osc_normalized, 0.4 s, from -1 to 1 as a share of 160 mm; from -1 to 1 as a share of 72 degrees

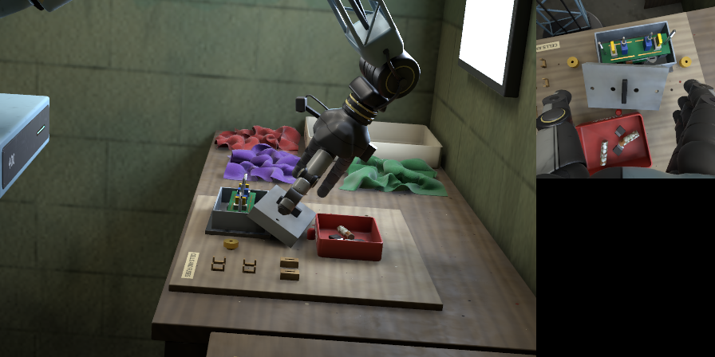R 612 292 891, -48 14 -87, 31 95 -2, 152, tips 0 -103 170, 30 101 172, 0 101 172, -30 101 172. Camera 444 -1261 1326, 7 96 -26, 100 -5 7

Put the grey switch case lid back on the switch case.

[-0.025, 0.003, -0.045, 0.000, 0.000, 0.000, -1.00, 0.000, 0.000, 0.000, 0.000, 0.000, 0.000, 0.000, 0.000, 0.000, 0.000, 0.000, 0.000]
